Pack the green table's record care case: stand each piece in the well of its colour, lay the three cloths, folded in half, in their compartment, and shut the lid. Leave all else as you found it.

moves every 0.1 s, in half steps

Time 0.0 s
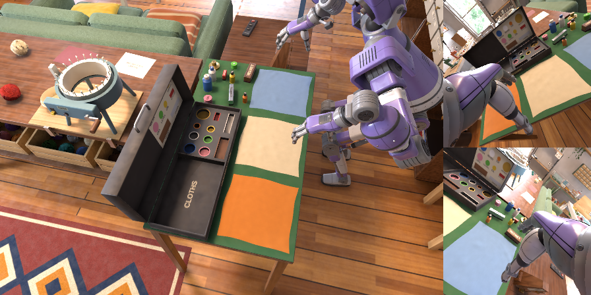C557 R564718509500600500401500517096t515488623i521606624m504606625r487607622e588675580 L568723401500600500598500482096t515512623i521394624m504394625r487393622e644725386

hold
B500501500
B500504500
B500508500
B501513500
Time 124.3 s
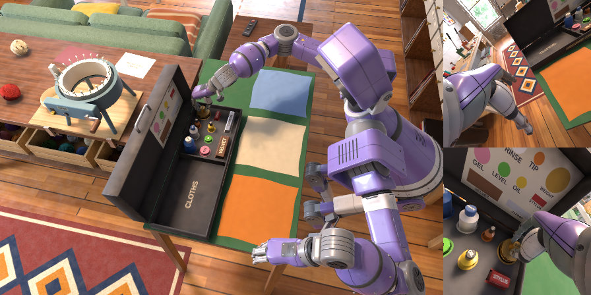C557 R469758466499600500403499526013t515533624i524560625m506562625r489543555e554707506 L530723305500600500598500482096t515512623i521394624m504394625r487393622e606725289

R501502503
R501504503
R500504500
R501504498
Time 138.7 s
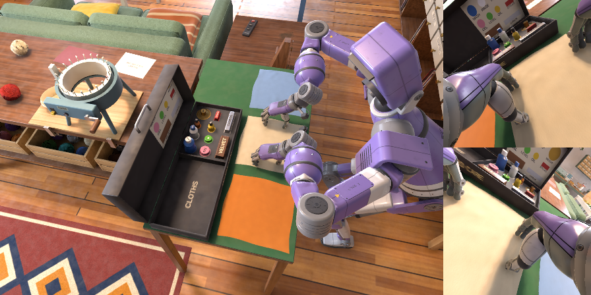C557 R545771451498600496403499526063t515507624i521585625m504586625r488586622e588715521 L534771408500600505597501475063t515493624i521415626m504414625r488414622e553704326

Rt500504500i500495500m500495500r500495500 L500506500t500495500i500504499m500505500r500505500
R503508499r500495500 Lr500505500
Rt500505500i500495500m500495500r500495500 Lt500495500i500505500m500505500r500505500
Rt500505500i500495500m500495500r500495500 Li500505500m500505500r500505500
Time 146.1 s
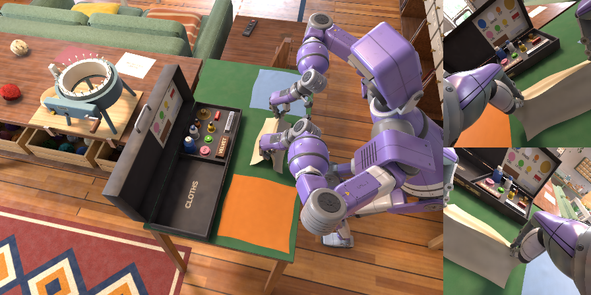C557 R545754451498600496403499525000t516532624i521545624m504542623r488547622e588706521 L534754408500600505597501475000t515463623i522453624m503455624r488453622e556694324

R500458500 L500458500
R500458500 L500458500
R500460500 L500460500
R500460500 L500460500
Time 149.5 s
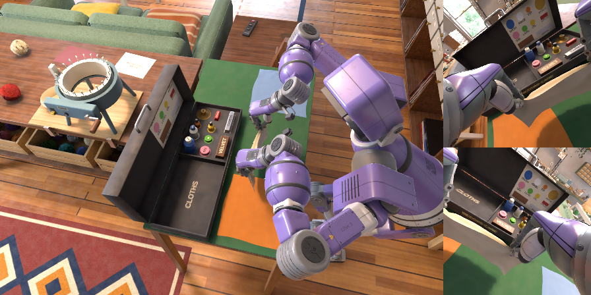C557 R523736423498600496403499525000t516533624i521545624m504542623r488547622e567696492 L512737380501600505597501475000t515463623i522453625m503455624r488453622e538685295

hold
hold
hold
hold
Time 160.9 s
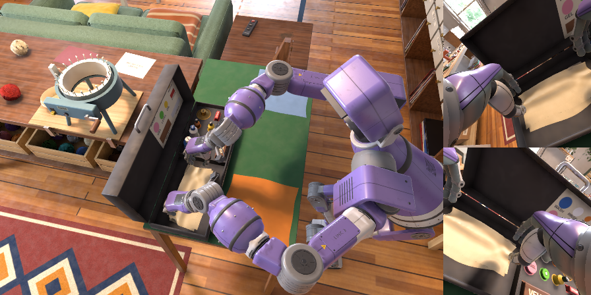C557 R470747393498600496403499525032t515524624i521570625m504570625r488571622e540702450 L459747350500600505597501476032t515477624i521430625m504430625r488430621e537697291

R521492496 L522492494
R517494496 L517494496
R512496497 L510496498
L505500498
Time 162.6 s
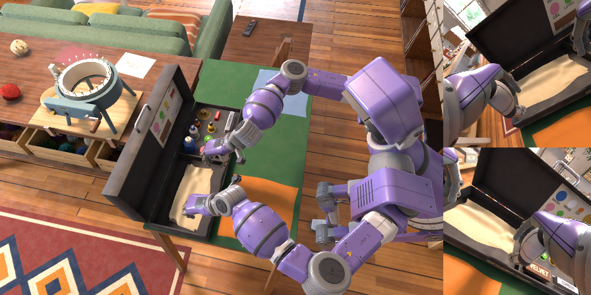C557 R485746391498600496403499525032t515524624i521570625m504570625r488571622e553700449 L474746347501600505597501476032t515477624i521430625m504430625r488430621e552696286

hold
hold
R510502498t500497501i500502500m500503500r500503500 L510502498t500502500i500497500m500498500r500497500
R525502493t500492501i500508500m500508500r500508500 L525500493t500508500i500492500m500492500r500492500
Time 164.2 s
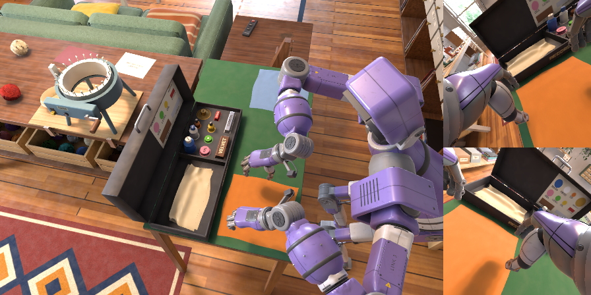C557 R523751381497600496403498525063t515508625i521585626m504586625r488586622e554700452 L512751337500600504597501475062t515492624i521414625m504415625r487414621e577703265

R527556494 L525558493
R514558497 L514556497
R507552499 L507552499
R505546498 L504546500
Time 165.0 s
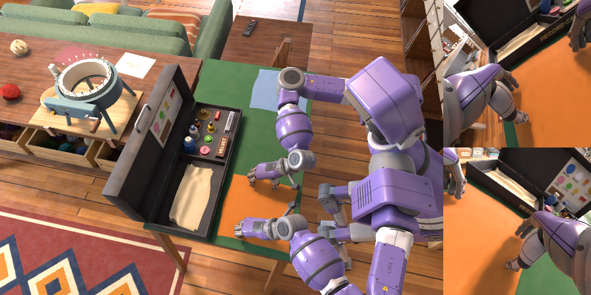C557 R528770379498600496403499525063t515508625i521585626m504586625r488586622e552710450 L516770336500600504597501474062t515492624i521414625m504415625r487414621e579709264

R500508500
hold
hold
R500500500
L499500502
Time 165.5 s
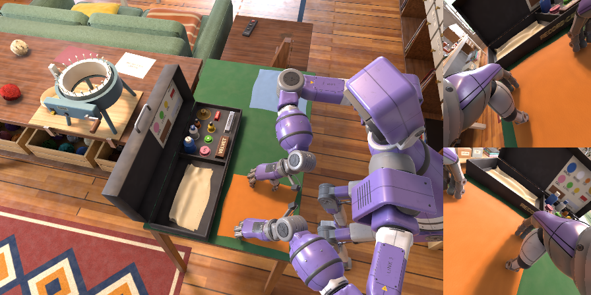C557 R528771379498600496403499525063t515508625i521585626m504586625r488586622e552711450 L516771336500600504597501474062t515492624i521414625m504415625r487414621e579709264

R500502500 L499504502
R500506500 L500506500
R500508500 L500506500
R500508500 L500506500
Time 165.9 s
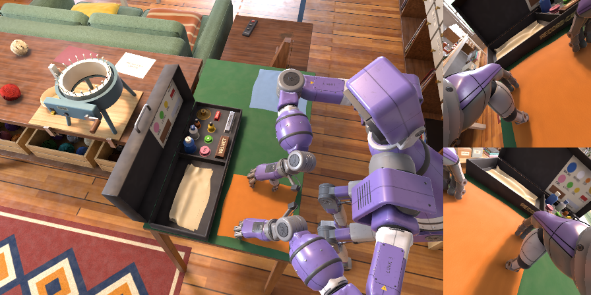C557 R528771379498600496403499525063t515508625i521585626m504586625r488586622e552712450 L516771336500600504597501474062t515492624i521414625m504415625r487414621e579709264

L500508500
hold
R500506500 Lm501500500
L501506498
hold
Rt500501499
Lm500500501
hold
Rt500504500i500498500m500497500r500498500 Lt500497500i500503500m500502501r500503500
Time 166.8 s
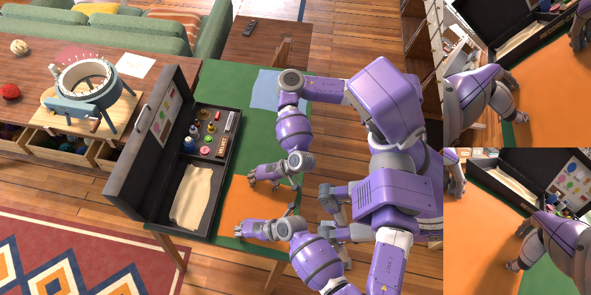C557 R528771379498600496403499525063t515508624i521585626m504586625r488586622e552712450 L516771336500600504597501474063t515492624i521414625m504415625r487414621e579709264

Rt500507501i500495500m500495501r500496500 Lt500495500i500505500m500505500r500505500
Rm500495500r500495500 L500506500501500498500i500505500r500505500
Ri500495500r500495500 Lt500495500i500505500m500505500r500505500
Ri500495500m500495500r500495500 L500508500t500495500i500505500m500505500r500505500
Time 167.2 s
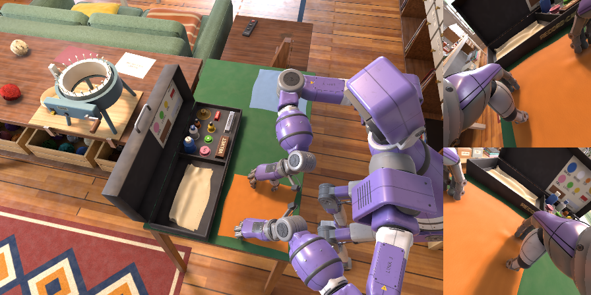C557 R528771379498600496403499525056t515510625i521580626m504582625r488581622e552712450 L516771336500600504597501474056t515490624i521420625m504417625r488420621e579709264

Ri500495500m500495500r500495500 Lt500495500i500505500m500505500r500505500
Ri500495500m500495500r500495500 Li500505500m500505500r500505500
Ri500495500m500495500r500494499 L501506498t500495500i500505500m500505500r500505500
Ri500494500m500495500r500494499 Li500505500m500505500r500505500
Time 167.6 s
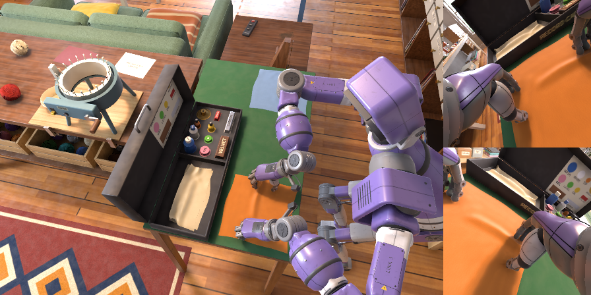C557 R528771379498600496403499525051t515510625i521574626m504578625r488574622e552712450 L516771336500600504597501474049t515488624i521427625m504420625r488426621e579709264

Ri500494500m500495500r500494500 Lt500495500i500505500m500505500r500505500
Rt500505500i500494500m500495500r500495500 Lt500495500i500505500m500505500r500505500
Rt500501500i500494500m500495500r500496500 Lt500494500i500505500m500505500r500505500
Ri500494500m500495500r500495500 Li500505500m500505500r500505500
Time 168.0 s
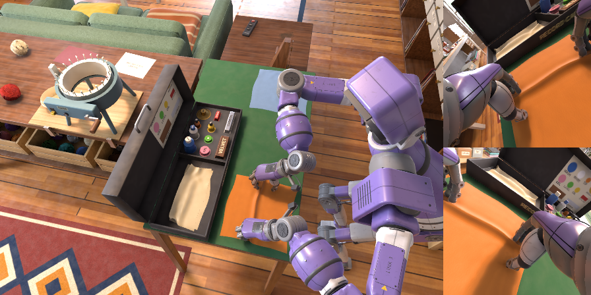C557 R528771379498600496403499525045t515510625i521566626m504573625r488568621e552712450 L516771336500600504597501474043t515486625i521433625m504424625r488432621e579709264

Ri500494500m500495500r500495500 Lt500494500i500505500m500505500r500505500
Ri500494500m500495500r500495500 Lt500494500i500505500m500505500r500505500
Ri500494500m500495500r500495500 Lt500493500i500505500m500505500r500505500
Ri500493500m500495500r500495500 Li500506500m500505500r500505500
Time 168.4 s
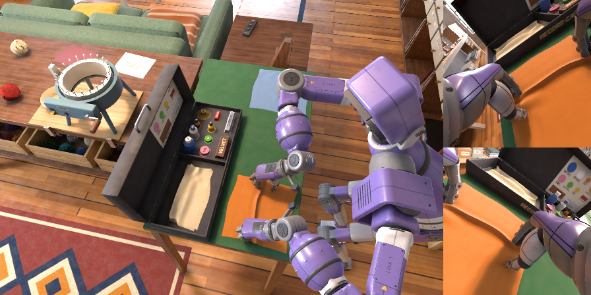C557 R528771379498600496403499525039t515510625i521560626m504568625r488562622e552712450 L516771336501600504597501474036t515485625i521438626m504429625r488438621e579709264

Ri500493500m500495500r500495500 Lt500496500i500506500m500505500r500505500
Ri500493500m500495500r500495500 Lt500497500i500506500m500505500r500505500
Ri500493499m500495500r500495500 Li500506500m500505500r500505500
Ri500493499m500495500r500495500 Li500506500m500505500r500505500
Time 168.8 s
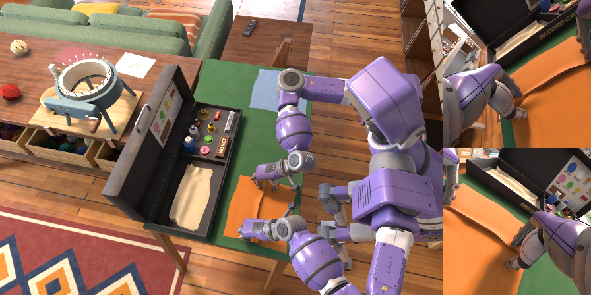C557 R528771379498600496403499525031t515510625i522551626m504561625r488556622e552712450 L516771336501600504597500474030t515485625i521445626m504435625r488444622e579709264

Ri500494498m500495500r500495500 Li500507499m500505500r500505500
Rm500495500r500495500 Li500507499m500505500r500505500
Rm500495500r500495500 Li500506498m500505500r500505500
Rt500501500m500495500r500495500 Lm500505500r500505500
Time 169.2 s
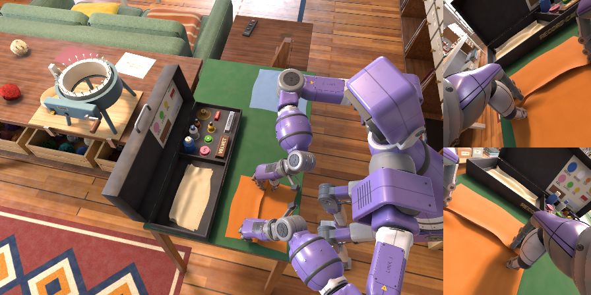C557 R528771379498600496403499525026t515510625i521546624m504556625r488550622e552712450 L516771336501600504597500474023t515485625i521452625m504441625r487450622e579709264

R500508500m500495500 Lm500505500
Rm500495500 Lm500505500
Rm500495500 L500506500m500505500
Rm500495500 Lm500505500
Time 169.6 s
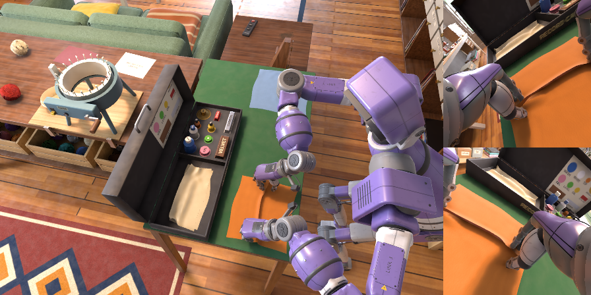C557 R528771379498600496403499525024t515510625i521546624m504550625r488547622e552712450 L516771336501600504597500474020t515484625i521454624m504446625r487453622e579709264

Ri500504501m500495500 Lm500505500
Rt501522498i499498499m500498499 Lm500505500
Rt503536493i498490496m501496497 Li500496501m500505500
Rt504548486i497481491m501493495 Lt501485498i499499500m500501499
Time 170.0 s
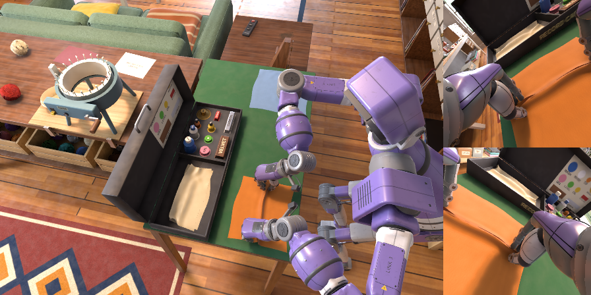C557 R528771379498600496403499525001t515529623i520543623m505546623r488547622e552712450 L516771336500600504597501474017t515484625i521452624m504452625r487453622e579709264

Rt504539485i498483491m501491495 Lt502471494i499507497m500503497
R497504501t504532487i498483490m500491496 Lt504459488i498516493m500506496
Ri498483491 L498504499t504463485i498518491m501509495
Rt504533486 Lt504468486i497518491
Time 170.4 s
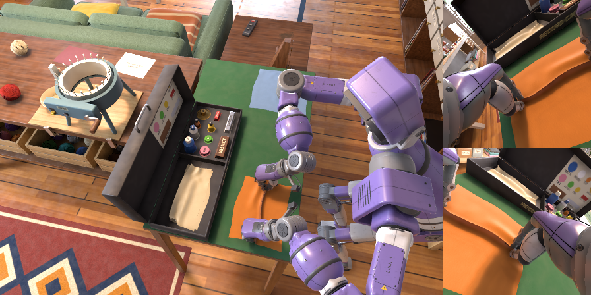C557 R528771379498600496403499525000t516530623i520544623m506545624r488547622e552712450 L516772336501600504597500474000t516468623i521454624m506454623r487453622e579709264

Rt504534486 Lt504467485i497519490m501509496
hold
Lt504465484m499510496
Lt504464484
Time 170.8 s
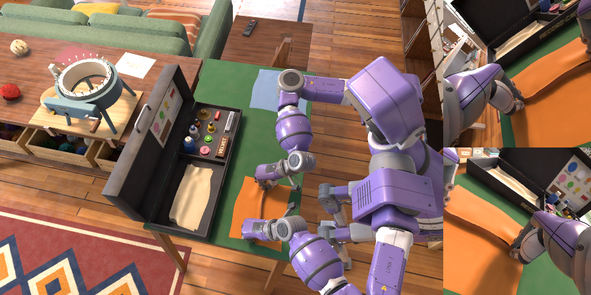C557 R528771379498600496403499525000t516531623i520544623m506545624r488547622e552712450 L516771336501600504597501474000t516468624i521455624m504456624r487453622e579709264

hold
hold
Lt504464483
hold
hold
hold
hold
L498506499
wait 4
R497500501 L500500500
R497494501 L500494500
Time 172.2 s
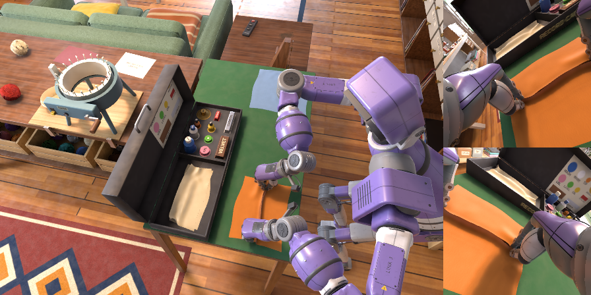C557 R528771379498600496403499525000t516531623i520544624m506545624r488547622e552712450 L516771336501600504597500474000t516467624i521454624m504455624r487453622e579709264

R497486501 L498486499
R500478500 L500478500t504464483
R502472501t503534485 L500472500
R500466500 L500466500
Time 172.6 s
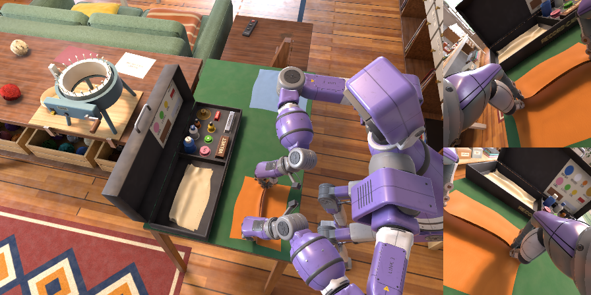C557 R528766380498600496403499525000t516531623i520545624m506545624r488547622e553709450 L516766336501600504597501475000t516467624i521454624m504455625r487453622e579708264

R500462500 L500464500
R500462500 L500460500
R500460500 L500460500
R500460500 L500458500
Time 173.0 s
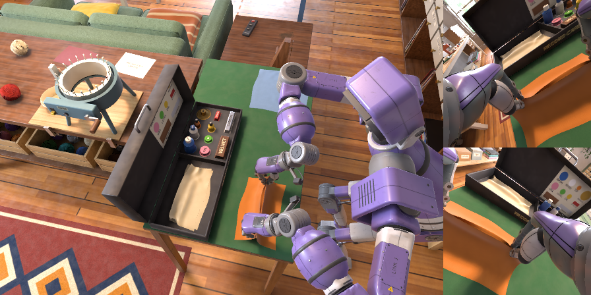C557 R528758379498600496403499525000t516531623i520545624m506545624r488547622e553705450 L516758336501600504597501475000t516467624i521454624m504455625r487453622e580707263

R500458500 L500458500
R500460500 L500460500
R498460499 L500460500
R498458499 L498460499
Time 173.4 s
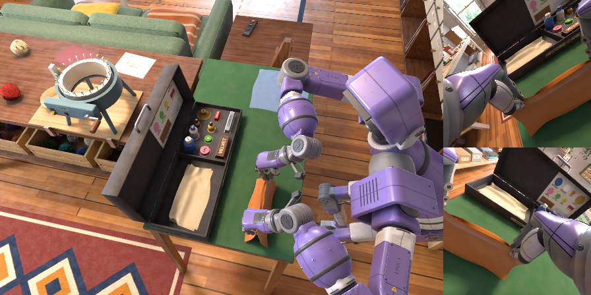C557 R528750379498600496403499525000t516531623i520545624m506545624r488547622e553700451 L516750336501600504597501474000t516467624i521454624m504455625r487453622e581705263

R500458500e505464498 L499458502
R500458500e511450500 L500460500
R500464500e509460500 L500464500
R500468500e507472499 L500466500
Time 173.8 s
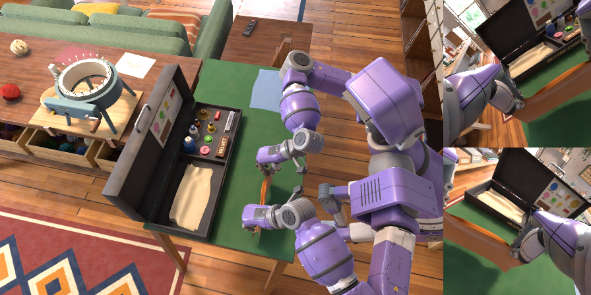C557 R528741379498600496403499525000t516531623i520545624m506545624r488547622e555692451 L516741336500600504597501474000t516467624i521454624m504455625r487453622e580703264

R500472500e504486502 L498472499
R500478500e503490499 L500478500
R500484500 L500482500
R500488500 L500488500
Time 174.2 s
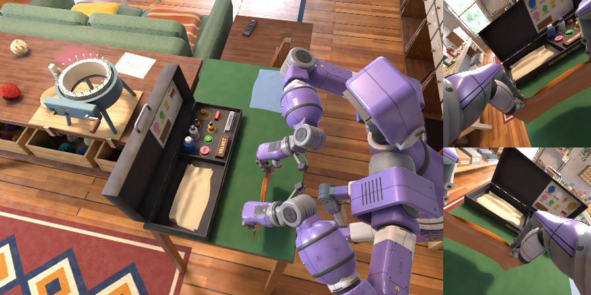C557 R528737379498600496403499525000t516531623i520545624m506545624r488547622e556689451 L516737336501600504597501474000t516467624i521454624m504455625r487453622e580701264

R500492500
hold
L500500500
hold
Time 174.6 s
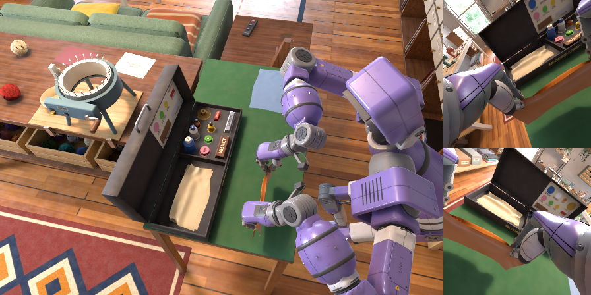C557 R528736379498600496403499525000t516531623i520545624m506546624r488547622e556689451 L516736336501600504597501474000t516467624i521454624m504455625r487453622e579701264

hold
hold
hold
hold
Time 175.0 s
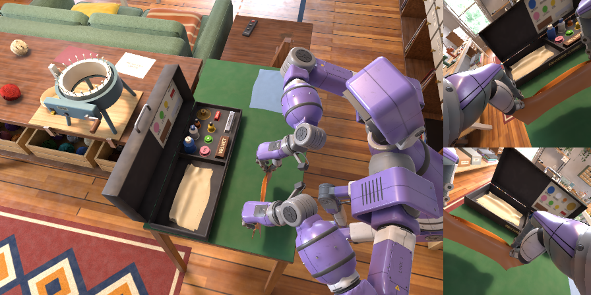C557 R528736379498600496403499525000t516531623i520545624m506546624r488547622e556689451 L516736336501600504597501474000t516467624i521454624m504455625r487453622e579701264

hold
hold
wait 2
B502500500
B511500500
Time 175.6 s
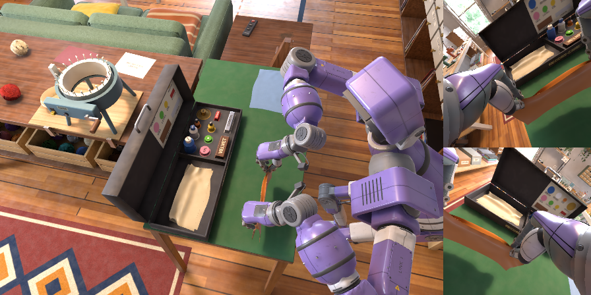C557 R528736379498600496403499525000t516531623i520545624m506546624r488547622e556689451 L516736336501600504597501474000t516467624i521454624m504455625r487453622e579701264

B525500500
B534500500
B532500500
B519500500
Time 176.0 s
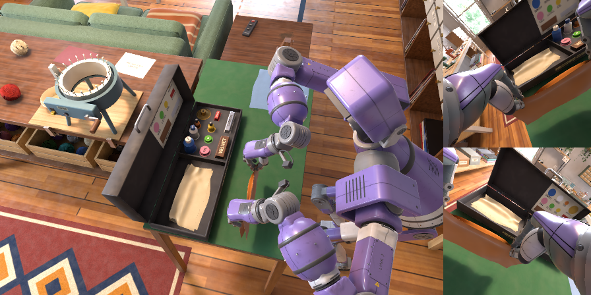C557 R515737382498600496403499525000t516531623i520545624m506546624r488547622e544689453 L504737338501600504597500474000t516467624i521454624m504455625r487453622e568701266

hold
hold
hold
hold
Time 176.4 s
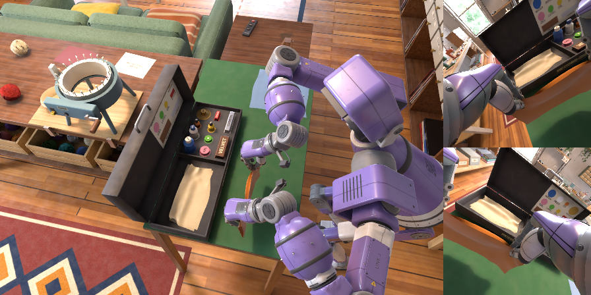C557 R515736382498600496403499525000t516531623i520545624m506546624r488547622e543689453 L504736338501600504597501474000t516467624i521454624m504455625r487453622e567701267

hold
hold
hold
hold
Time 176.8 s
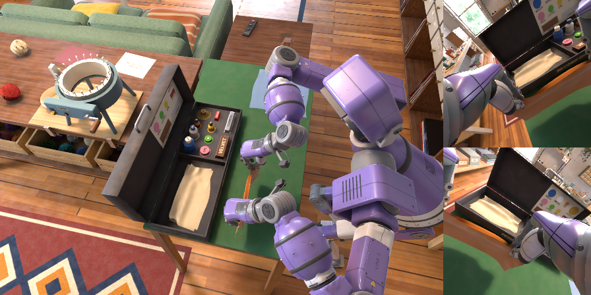C557 R515736382498600496403499525000t516531623i520545624m506546624r488547622e543689453 L503736338501600504597501474000t516467624i521454624m504455625r487453622e567701267

R495500502 L495500502
R489502504 L489500504
R482502505 L482502505
R477502507 L478504506
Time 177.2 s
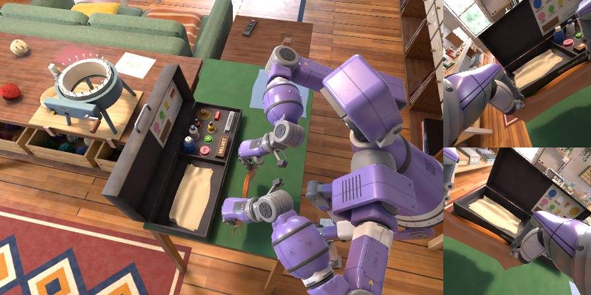C557 R513737382498600496403499525000t516531623i520545624m506546624r488547622e543689453 L501736339501600504597501474000t516467624i521454624m504455625r487453622e565700267

R473502508500498500500 L473504506500498500500
R470504509 L470502509
R469504511 L469502511
R469504511 L469504511
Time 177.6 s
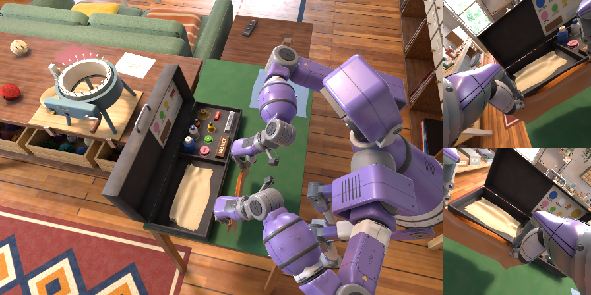C557 R507737384498600496403499524000t516531623i520545624m506546624r488547622e543690455 L495737341501600504597500475000t516467624i521454624m504455625r487453622e561698270

R470502509 L470504509500498500500
R470504509500498500500 L470504509
R470506509 L473506508
R468508508 L471508507
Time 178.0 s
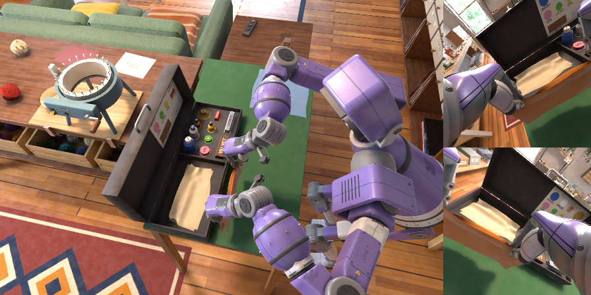C557 R500738386498600496403499524000t516531623i520545624m506546624r488547622e543692456 L489738343501600504597500476000t516467624i521454624m504455625r487453622e556696273

R471508507 L471508507
R471510507 L471510507
R471512507 L472512509
R471514507 L473514508
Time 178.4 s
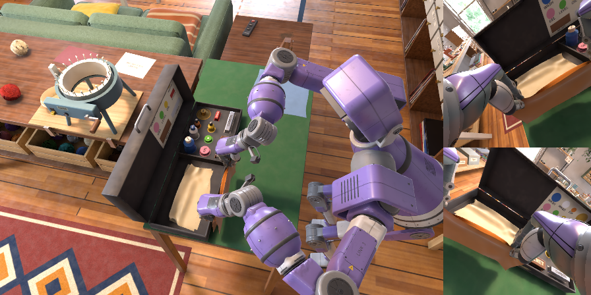C557 R494740388498600496403499524000t516531623i520545624m506546624r488547622e543694456 L483740344501600504597500476000t516467624i521454624m504455625r487453622e552695276

R473514508 L471514507
R473512508 L471512507e481506513
R471512507 L471512507
R471514507 L473514506
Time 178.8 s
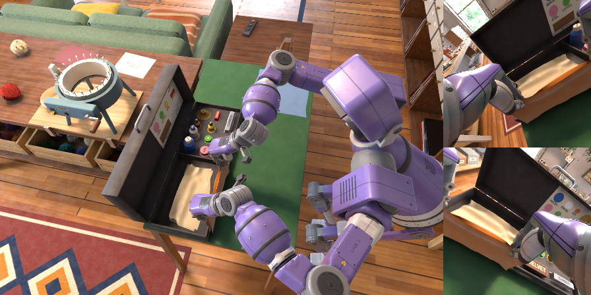C557 R488743389498600496403499524000t516531623i520545624m506546624r488547622e542696456 L477743346501600504597500476000t516467624i521454624m504455625r487453622e548696279

R473516506 L473514506
R473514506 L473516506
R475516507 L475518507
R475518507 L475518507
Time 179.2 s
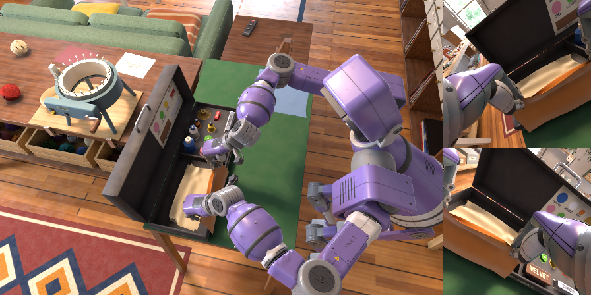C557 R482746390498600496403499524000t516531623i520545624m506546624r488547622e541698455 L471746347501600504597500476000t516467624i521454624m504455625r487453622e545696282

R475520507 L475520507
R475522507 L478522506
R478522506 L478522506
R478522506 L478522506
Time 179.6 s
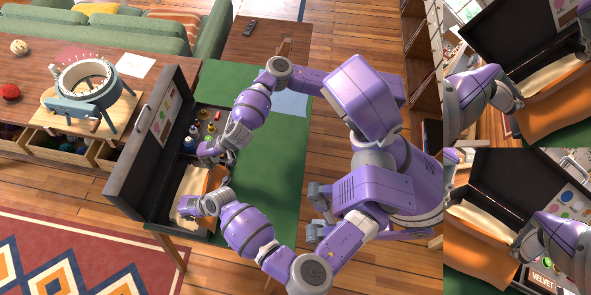C557 R477750392498600496403499524000t516531623i520545624m506546624r488547622e541701454 L466751348501600504597500476000t516467624i521454624m504455625r487453622e542697285

R478524506 L479524504
R479524504 L478524506
R478524506 L478522506
R478522506 L480522506
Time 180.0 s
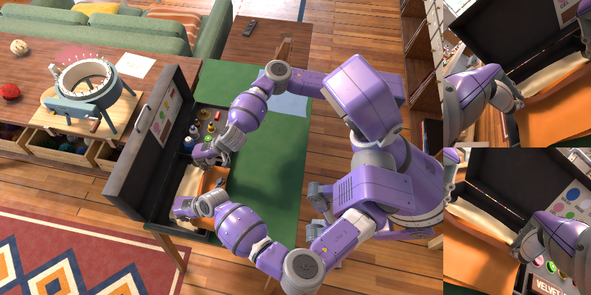C557 R473755393498600496403499524000t516531623i520545624m506546624r488547622e540704452 L462756349501600504597500476000t516467624i521454624m504455625r487453622e538698288

R480522506 L479522504
R480522506 L479522504
R478524506 L478522506
R476522505 L477522507e486518516
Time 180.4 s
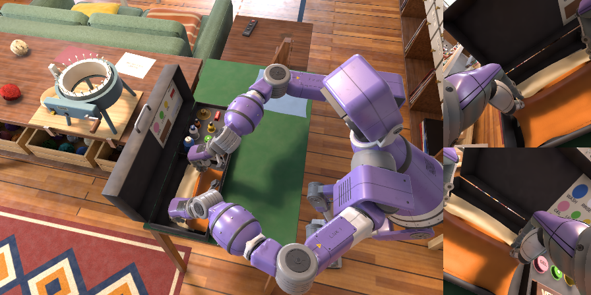C557 R468760394498600496403499524000t516531623i520545624m506546624r488547622e539707451 L457760350501600504597500476000t516467624i521454624m504455625r487453622e536700292

R476518505 L475520507
R475518507 L476518505
R473516506 L473514508
R473514508 L473512508
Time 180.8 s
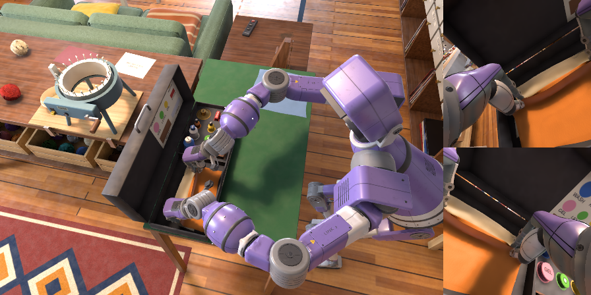C557 R463764395498600496403499524000t516531623i520545624m506546624r488547622e539709448 L452764352501600504597500476000t516467624i521454624m504455625r487453622e532703296

R473510506 L473510506
R475508507 L476508505
R481506505 L481506505
R482504505 L483504504
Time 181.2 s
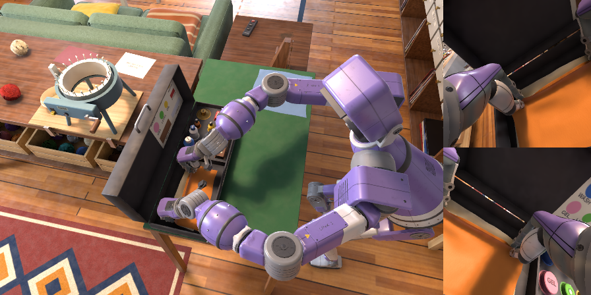C557 R458766397498600496403499524000t516531623i520545624m506546624r488547622e538711445 L447766353501600504597500476000t516467624i521454624m504455625r487453622e530704300

R488502503 L488502503
R491502500 L490502502
R496500500
hold
